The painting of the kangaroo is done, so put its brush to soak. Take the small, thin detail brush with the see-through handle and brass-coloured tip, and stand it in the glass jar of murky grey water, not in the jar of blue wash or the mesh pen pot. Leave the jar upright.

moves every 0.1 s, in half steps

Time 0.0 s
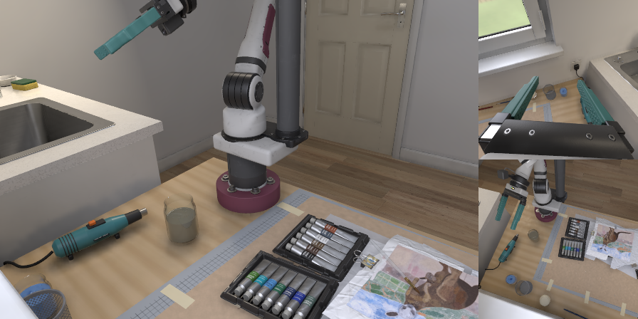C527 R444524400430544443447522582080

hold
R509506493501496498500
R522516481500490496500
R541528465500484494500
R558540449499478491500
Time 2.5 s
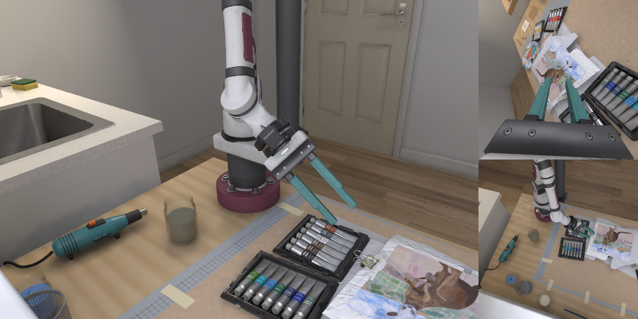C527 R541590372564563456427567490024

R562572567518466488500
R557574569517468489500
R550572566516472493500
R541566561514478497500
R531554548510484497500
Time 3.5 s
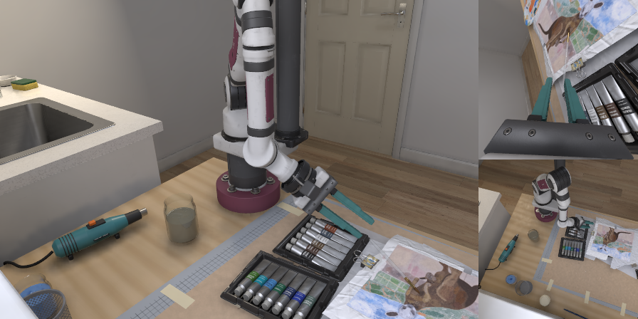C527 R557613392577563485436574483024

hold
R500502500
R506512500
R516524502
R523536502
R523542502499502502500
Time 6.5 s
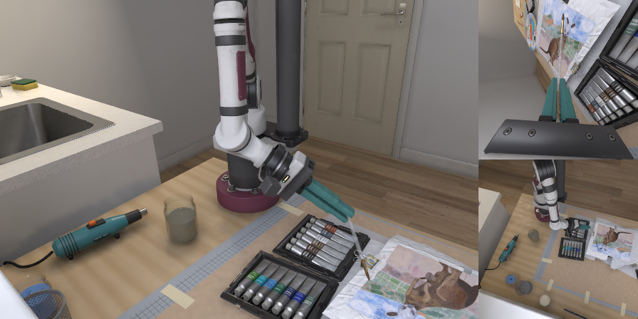C527 R546600385578558479445581519004

R407448481543548484500
R404454487543550482500
R403456491541552482500
R400456498542554480500
R399456506540556479500
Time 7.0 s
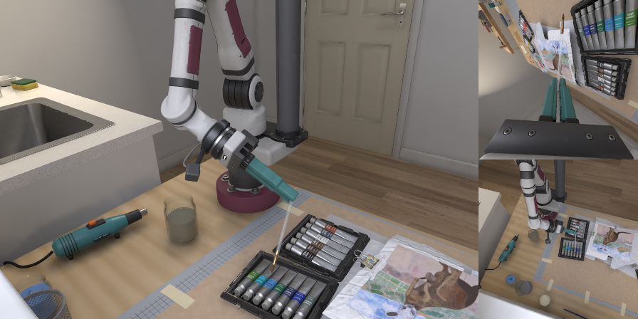C527 R518586383575555463483569570004

R401454513538558478500
R404454521536558478500
R408452527535558477500
R411452532533558476500
R415456536532558474500
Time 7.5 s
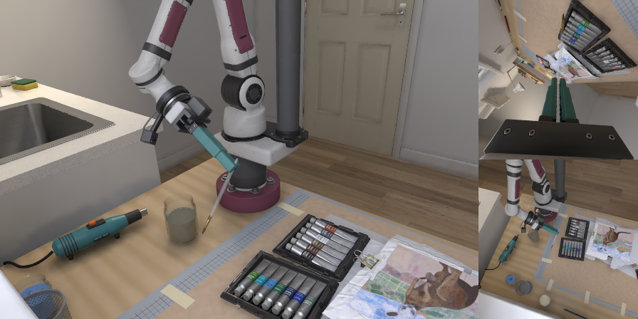C527 R493574390561555443538542582004

R416460541530558471500
R414470544527558468500
R414482551526556467500
R421498555526550467500
R430510554524544471500
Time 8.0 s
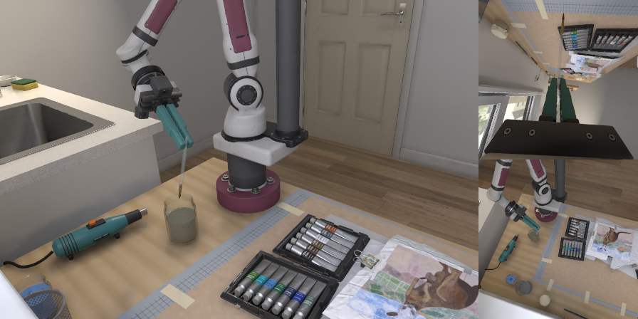C527 R473568402547555431579510561004

R449516543519532479500
R470516529513518488500
R485512516507508494500
R493506506503504497500
R497502501
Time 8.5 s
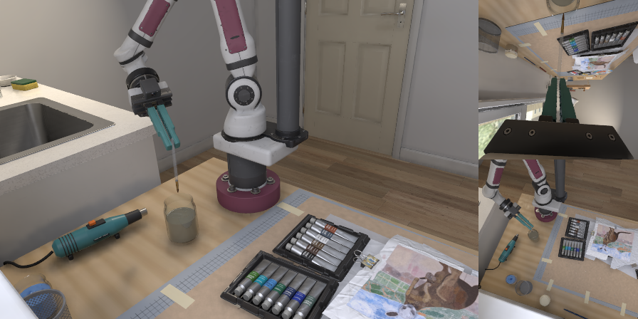C527 R465572409541557429588495547004

hold
hold
R499516502
R499534502
R499550504
R499558504499502502500
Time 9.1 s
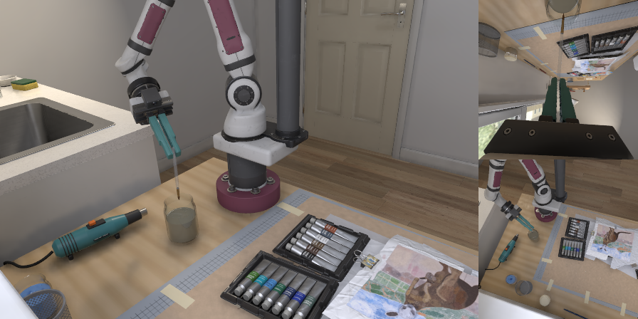C527 R465578409542556429588495547004

R499562504
R500562504
R498562506
R498558506
R499548504
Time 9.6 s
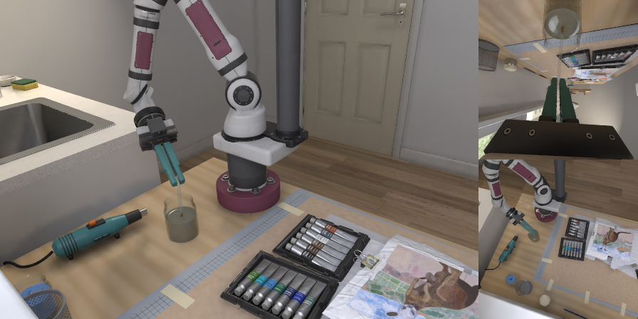C527 R465594410541556428588496547004

R501536503
R499518502
R500506500
hold
R500500500
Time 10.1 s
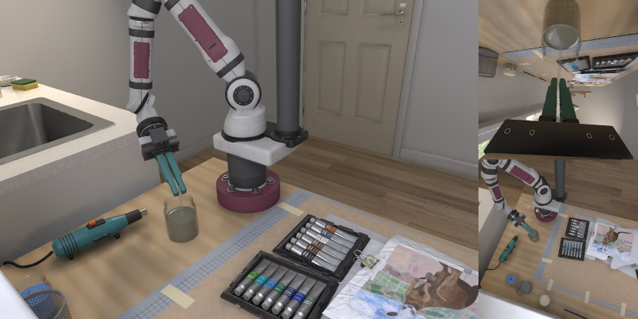C527 R465599411540557428588496547004

R500500500500500500517
hold
hold
hold
R499496502500500500518
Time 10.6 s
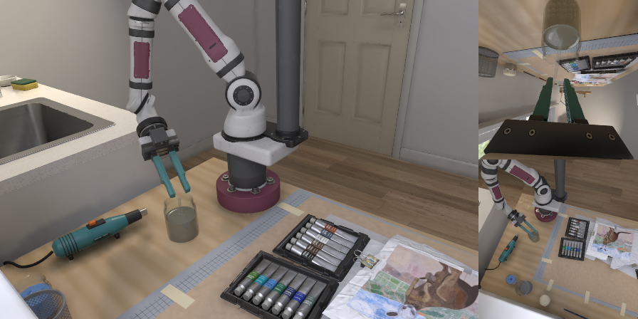C527 R465599411540557428588496547021

R494482510
R488466519500500500540
R483446528500500500540
R479432533
R480426535
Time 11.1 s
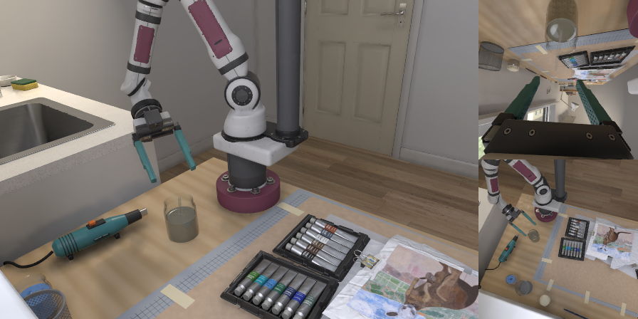C527 R462588416540557428589496546079

R483428534
R485440527
R491458518
R495478507
R497492501
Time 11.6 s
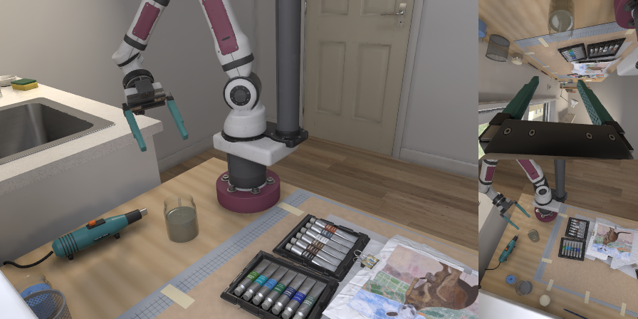C527 R458575423540557428589496546079

hold
hold
hold
hold
hold
